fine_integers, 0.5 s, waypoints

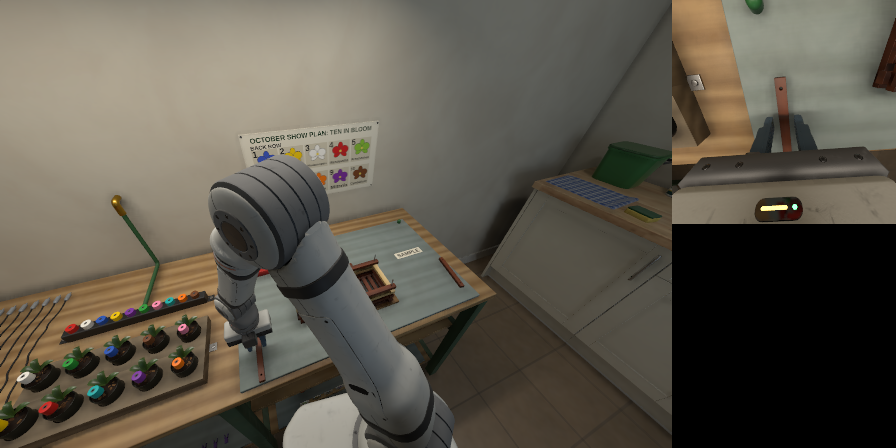R 349 290 49, 0 0 -100, 14 -99 0, 29. Camera 8 131 726, 77 -17 -62, -22 -98 0
34923,29021,4939,31342,2142,34,2874

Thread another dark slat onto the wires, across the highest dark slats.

34944,29026,2745,31347,2145,42,2874
